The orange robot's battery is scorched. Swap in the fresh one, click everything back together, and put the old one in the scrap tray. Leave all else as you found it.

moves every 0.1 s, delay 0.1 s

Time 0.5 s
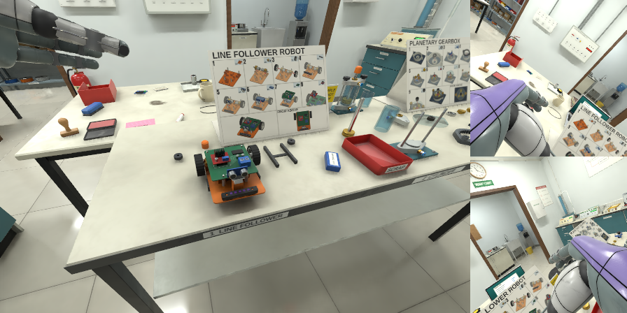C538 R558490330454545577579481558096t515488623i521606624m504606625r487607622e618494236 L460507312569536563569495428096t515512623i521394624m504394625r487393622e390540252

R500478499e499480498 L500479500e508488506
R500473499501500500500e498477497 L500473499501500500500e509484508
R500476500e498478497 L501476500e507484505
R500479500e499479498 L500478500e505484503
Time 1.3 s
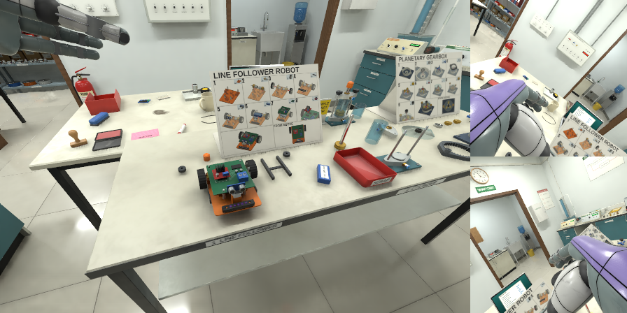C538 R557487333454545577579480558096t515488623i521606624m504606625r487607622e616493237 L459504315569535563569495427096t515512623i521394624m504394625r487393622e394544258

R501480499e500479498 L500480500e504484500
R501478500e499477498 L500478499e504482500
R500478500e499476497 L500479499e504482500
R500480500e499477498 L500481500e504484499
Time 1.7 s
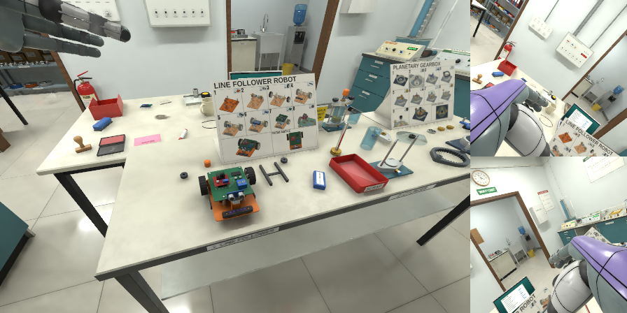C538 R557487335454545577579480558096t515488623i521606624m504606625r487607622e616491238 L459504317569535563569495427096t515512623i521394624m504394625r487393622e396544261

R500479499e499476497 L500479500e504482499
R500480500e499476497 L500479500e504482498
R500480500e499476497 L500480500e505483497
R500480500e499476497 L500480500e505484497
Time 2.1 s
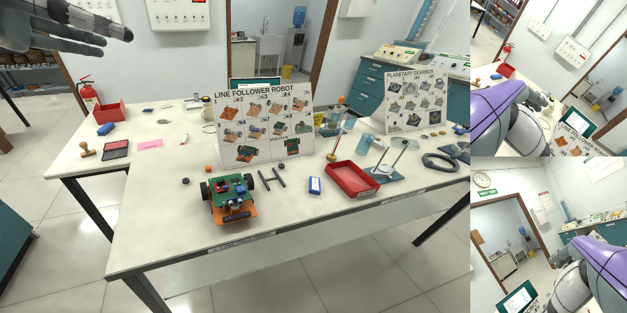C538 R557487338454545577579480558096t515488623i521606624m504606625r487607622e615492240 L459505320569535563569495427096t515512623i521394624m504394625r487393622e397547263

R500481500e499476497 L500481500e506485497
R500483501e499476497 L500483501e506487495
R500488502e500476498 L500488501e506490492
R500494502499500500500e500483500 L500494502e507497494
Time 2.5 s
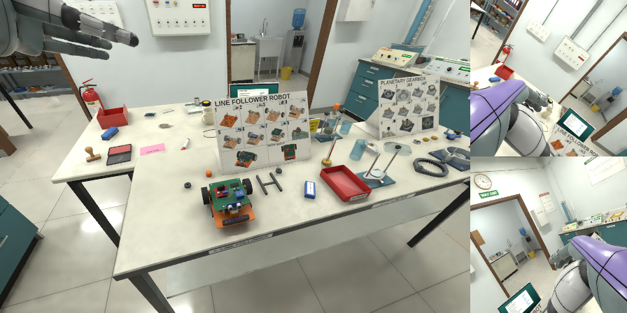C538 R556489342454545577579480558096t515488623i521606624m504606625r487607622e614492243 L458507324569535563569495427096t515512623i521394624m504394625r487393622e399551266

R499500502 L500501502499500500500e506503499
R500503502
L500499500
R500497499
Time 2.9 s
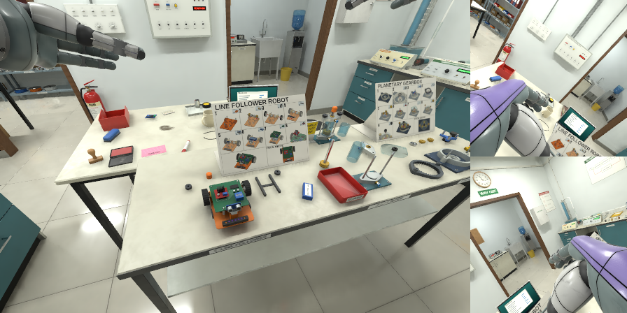C538 R556493344454546576579481558096t515488623i521606624m504606625r487607622e613491245 L458510326569536563569494427096t515512623i521394624m504394625r487393622e401554266

hold
B500499501
B503496506
B507491515
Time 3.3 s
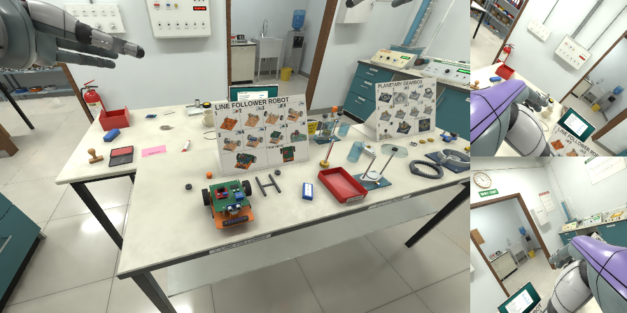C538 R556493344454545577579481558096t515488623i521606624m504606625r487607622e613491245 L457510326569536563569494427096t515512623i521394624m504394625r487393622e401554266

B513485525
B517478535
B521474542
B524470549
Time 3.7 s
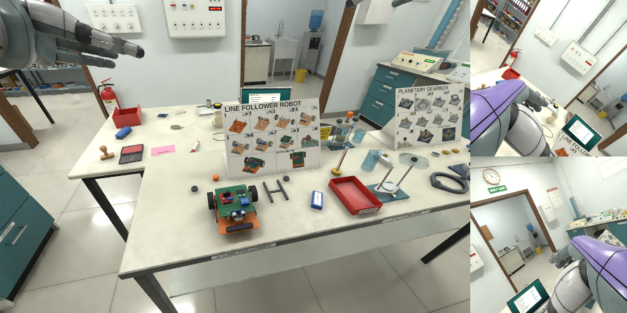C538 R556492344455545577579481558096t515488623i521606624m504606625r487607622e613490242 L458510326569536563569494427096t515512623i521394624m504394625r487393622e400554266

B527468553
B528467555
B528467555
B527468554
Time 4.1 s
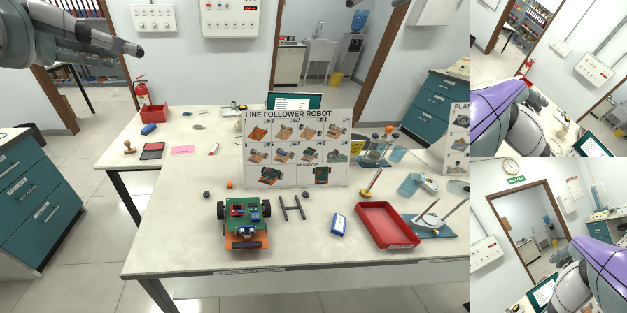C538 R556493344454545577579481558096t515488623i521606624m504606625r487607622e612490241 L457510326569536563569495427096t515512623i521394624m504394625r487393622e400554266

B524470549
B522473544
B518478537
B514483529
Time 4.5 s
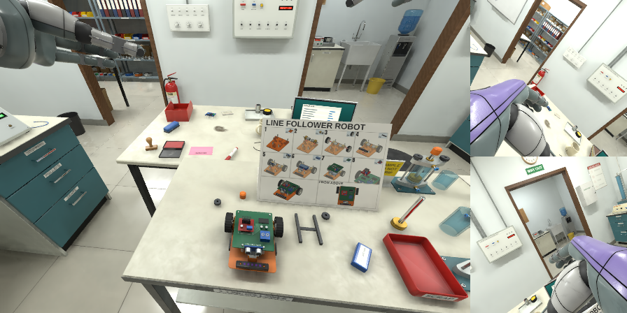C538 R556493344454545577579481558096t515488623i521606624m504606625r487607622e612490242 L457510326569536563569495427096t515512623i521394624m504394625r487393622e400554266

B510488520
B504494509
hold
hold
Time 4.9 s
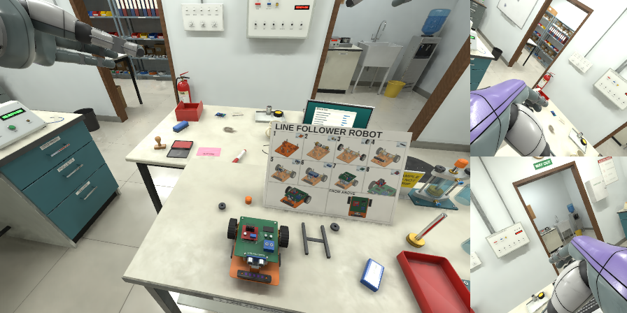C538 R556493344454545577579481558096t515488623i521606624m504606625r487607622e613490244 L457510326569536563569494427096t515512623i521394624m504394625r487393622e400554265

hold
hold
hold
hold
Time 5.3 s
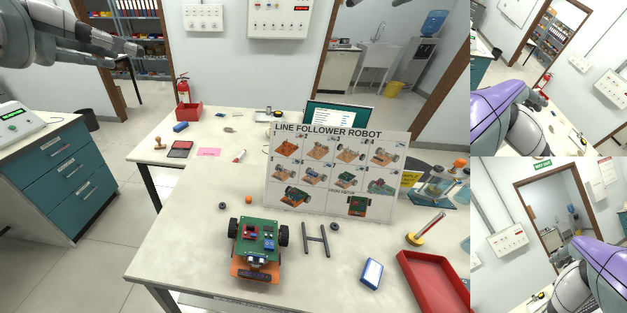C538 R556492344454545577579481558096t515488623i521606624m504606625r487607622e613490245 L457510326569536563569495427096t515512623i521394624m504394625r487393622e400554266

hold
hold
hold
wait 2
Li501500500r500513502
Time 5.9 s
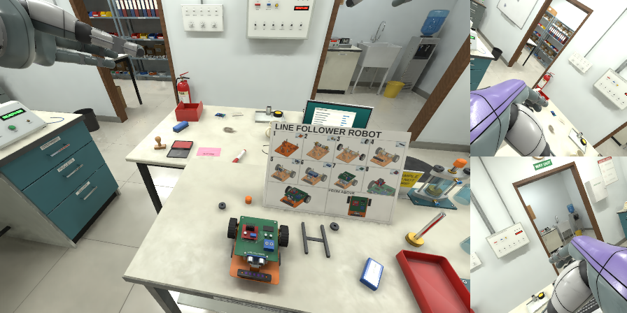C538 R556492344454545577579481558096t515488623i521606624m504606625r487607622e613490245 L457510326569536563569495427096t515512623i521394624m504394625r487393622e400554266

Li502500500m501500500r501546492
Lm502500500r502561468
Li502500500r502550450
Lr502522457
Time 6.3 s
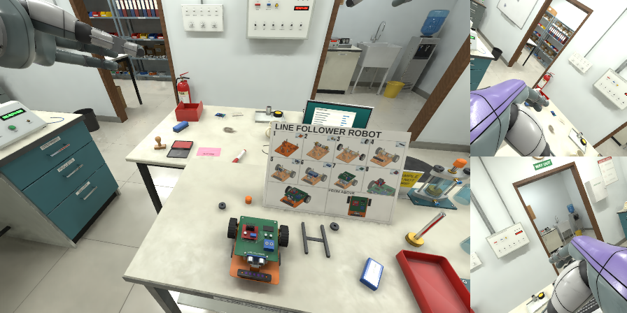C538 R556492344454545577579481558096t515488623i521606624m504606625r487607622e613490245 L458510326569536563569495427096t515512623i523395624m505394625r488449603e401554266

Lr501505478
Lr500501493
Lr500500495
hold
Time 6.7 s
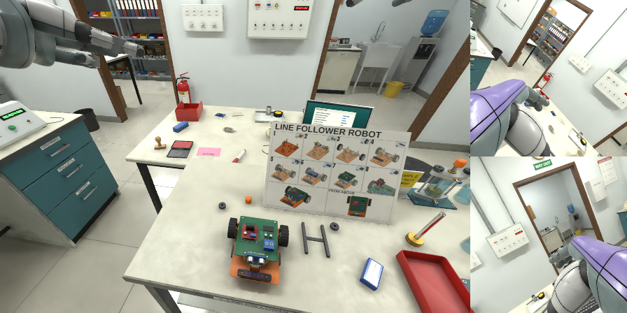C538 R556492344454545577579481558096t515488623i521606624m504606625r487607622e613490245 L458510326569536563569495427096t515512623i524395624m506394625r490461570e401554266

Ri501500500r500487501 Lr500499497
Ri502500500m501500500r500460494
Rm502500500r502439468
Ri502500500m502500500r503449451
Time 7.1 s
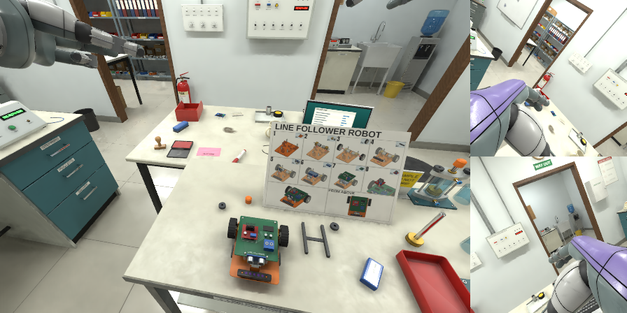C538 R556492344454545577579481558096t515488623i522605624m504606625r487578620e613490245 L458510326569536563569495427096t515512623i524395624m506394625r490460566e401554266

Rr503475452
hold
Rr500500491
Rt500501500i500497501m500499500r500500498 Lt500499500i500503501m500501500
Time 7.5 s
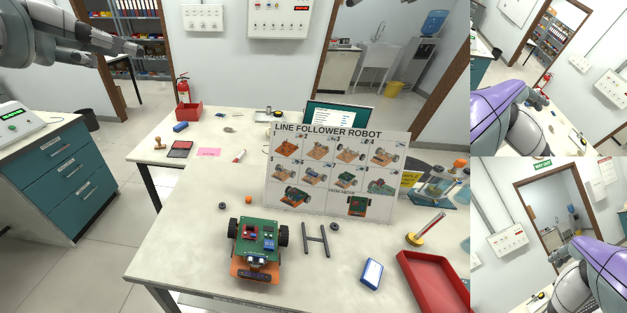C538 R556492344454545577579481558096t515488623i524605624m506606625r490540567e613490245 L458510326569536563569495427096t515512623i524395624m506394625r490460566e401554266

R499504500499498500500t500506501i500492501m500493500 L501502500499503501500t500494501i500510501m500507500
R499511499497495500500t500511501m500488500 L503504501498507501500t500489501i500514501m500512500
R499521499494491500500t500508501i500495500 L506508501497513502500t500486501i500512500m500512500
R498530498492487499500t500506500i500496500m500495500 L509511501496520504500t500487500i500510500m500512500
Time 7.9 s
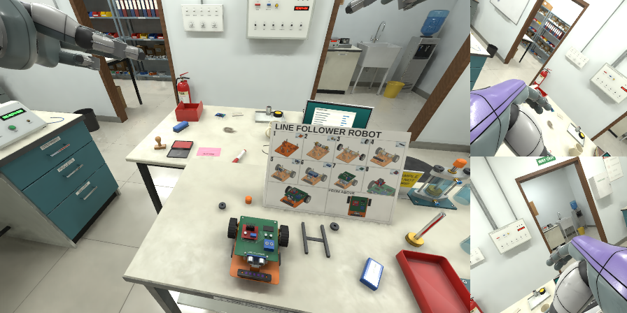C538 R555496344451548573576483563086t515496624i524597626m506597625r490540566e615492245 L459511326573538557563494423084t515504624i524407626m506403625r490460566e400554266

R498540496491483499500t500506501i500496500m500498500r500500499 L512516500497527506500t500488500i500511500m500512500
R497547494490481499500t500501500i500499500 L514520498499531506500t500487500i500511500m500512500
R498550492490480498500i500499500 L515525497501532507500t500487500i500511500m500512500
R499550490491481497500 L515527496504532507500t500489500i500511500m500512500
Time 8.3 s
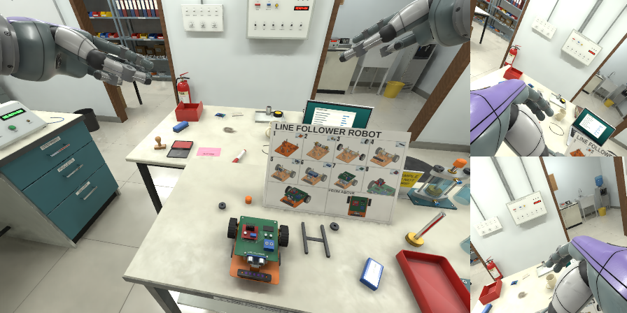C538 R553514341436557551557492582078t515501625i524594625m506594625r490540566e622509246 L465519324586547522528495404054t515488624i524420626m506418625r490460566e400559263

R498552487492481497500r500500501 L517532494508533508500t500491500i500506500m500505500
R497550485492482497500e497578511 L518535493510531509500t500498500i500504500m500505500
R497549483493483497500i500501500e491567504 L520539492512529511500t500498500m500503500
R498548481494484497500e490555494 L522541491513529512500t500497499i500504499m500503499r500500499
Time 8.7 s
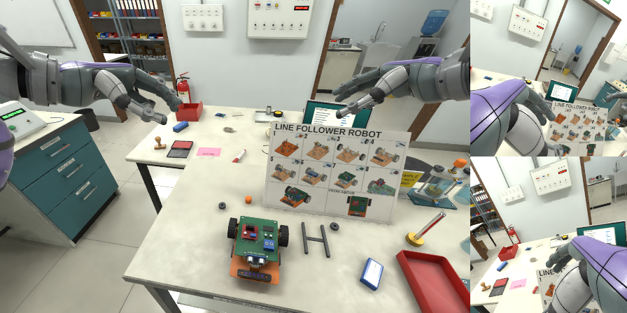C538 R552537334428565524532500595079t515499624i524594625m506594625r490540566e624540250 L472534320581557488480507402037t515479624i524428626m506426625r490460566e403567262

R497548478495483498500e489547488 L525542490515528513500t500501500i500501500m501501500r501500500
R496547476496483499500 L528543491516527514500t500499500i500499500r501500500
R496545475497484499500 L529543492517525515500i500498500r500500501
R495545473498483500500 L531543492519525515500i500499500m500501500r499500500
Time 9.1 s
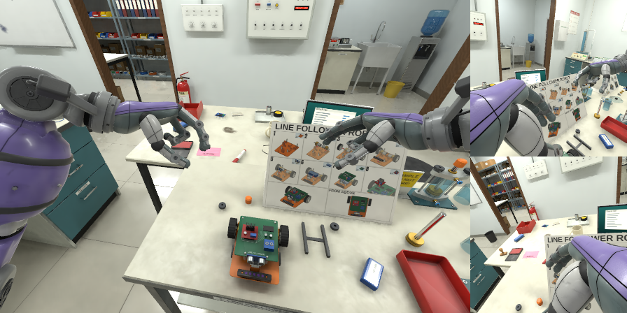C538 R550557323426567502508506600080t515499624i524595626m506594625r490540566e619563245 L483553316559576473440519422034t515478624i524429625m507428625r491460566e410572264

R494544471499484501500 L532543492520523515500
R493543469500485502500 L534543493521522514500
R493542468502486503500 L535542493522521514500
R492541469503489503500 L534540493522520514500
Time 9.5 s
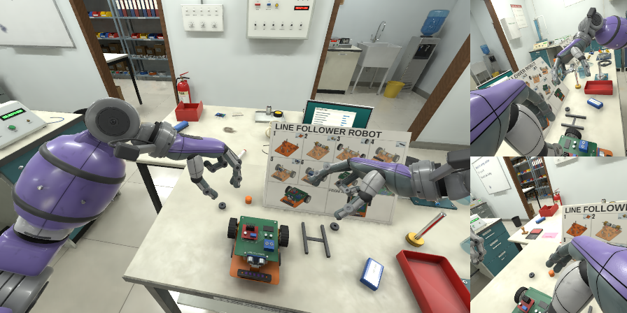C538 R548576310426565484484506599080t515499624i524595626m506594625r490540566e612578233 L496573313532593483413521455034t515478624i524429625m507429625r490460566e418576267

R492542467503491504500 L535540491524520513500
R492541467504493504500 L534540489525520512500
R492541466504496503500 L532540487524520511500
R492539466504499502500 L528536486523519510500
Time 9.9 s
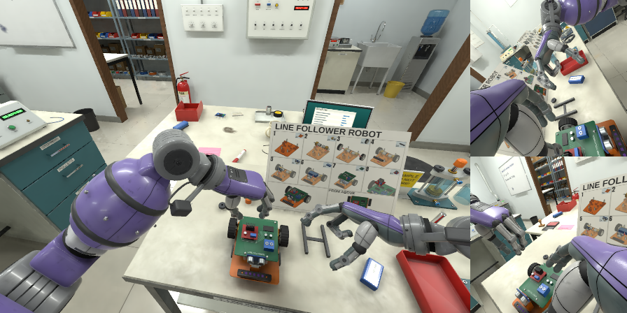C538 R544594295424562479472499596080t515499624i524595626m506594625r490540566e602588215 L510591310511599512401512490034t515478624i524429625m507429625r490460566e426580268

R493536468504500502500 L523531487519516508500
R494530472503501501500 L516522489514512505500
R495524479502502500500 L510514493509507503500
R497515486 L505506497504503501500
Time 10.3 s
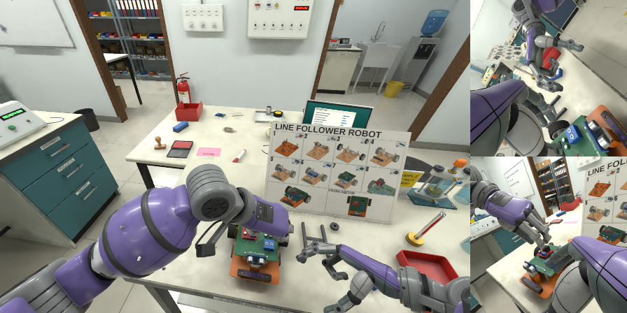C538 R541609282423561483474493596080t515499624i524595626m506594625r490540566e589590195 L519603306506593535401501514034t515478624i524429625m507429625r490460566e431584267

R498508492 L502502499
R499503497
hold
hold
R497504500 L501503501497500501500
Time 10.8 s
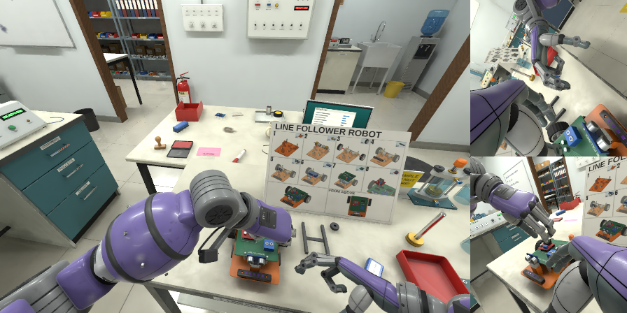C538 R541612279423561484474493596080t515499624i524595626m506594625r490540566e586589190 L520604305506593537401500516034t515478624i524429625m507429625r490460566e431584266

R492510500 L502507503493500502500
R487515501 L503511504488500502500
R483519501 L503514506485500502500
R483519502 L504514506484500502500
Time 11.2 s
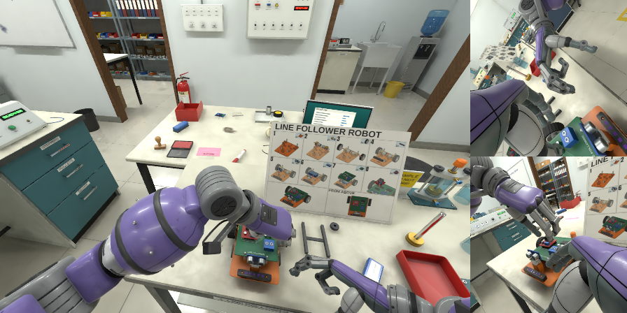C538 R537616279423561483474493596080t515499624i524595626m506594625r490540566e584590190 L521607306504596527401500516034t515478624i524429625m507429625r490460566e434584268

R485517502 L504515506484500502500
R488514503e488508503 L504515505487500502500
R491511504 L503514503491500502500
R494508503 L501513501495500501500
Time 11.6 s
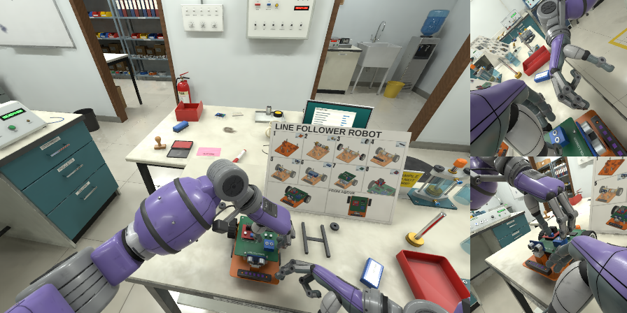C538 R531624280423561484474493596080t515499624i524595626m506594625r490540566e579594191 L522613308501600505401500516034t515478624i524429625m507429625r490460566e440582271

R498506501 L500511501
L500508500
R500502500 L500505500500500500500
Rm499500500
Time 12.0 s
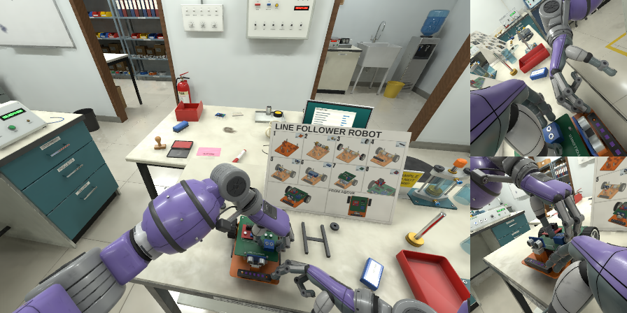C538 R529626281423561484474493596080t515499624i524595626m507594625r490540566e577595192 L523618308500600500401500516034t515478624i524429625m507429625r490460566e442583271

hold
Rm499501500 Lt500498500i500503500m500503500
Lt500492500i500509500m500508500
Rm499501501 Lt500489500i500512500m500512500
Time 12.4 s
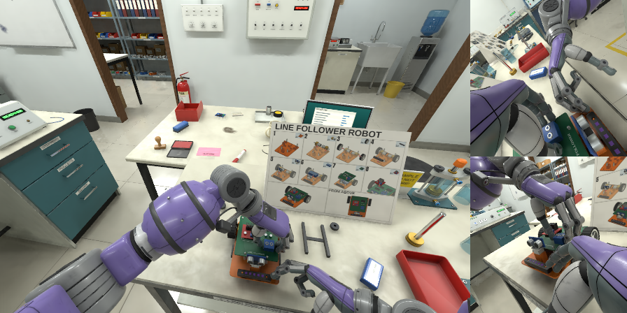C538 R529626281423561484474492596080t515499624i524595626m507594625r490540566e577595192 L523619308500600500401500516031t515477624i524430625m507431625r490460566e442583271

Lt500494500i500505500m500504500
Rm498501501 Lt500494498i499502498m499502498r500500499
Lt501485495i498505497m499505496r500500497
Lt502478492i498510496m499510495
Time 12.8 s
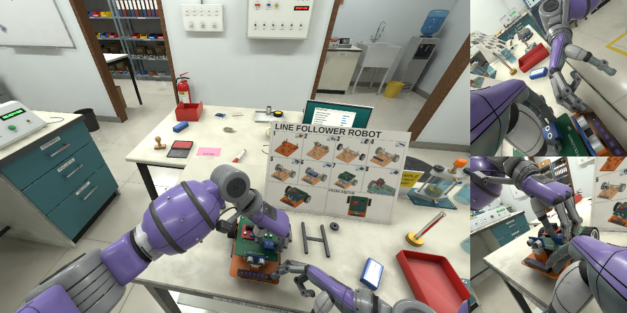C538 R529626281423561484474492596080t515499624i524595626m507594625r490540566e577595192 L523619308500600500401500516023t515472625i524435625m506435625r490460566e442583271

Rm498502500 Lr500500497
Li499512497m500511496r500500497
hold
L500498500r500499497
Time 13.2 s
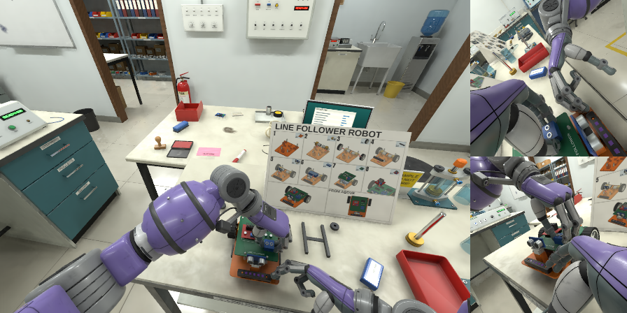C538 R529626281423561484474492596080t515499624i524595626m507594625r490540566e577595192 L522619308500600500401500516021t515471624i524435625m506435625r490460562e442583271

L500496500t502479493r500499497
L500495500
L500493500r500499497
Rm498502501 L500493500
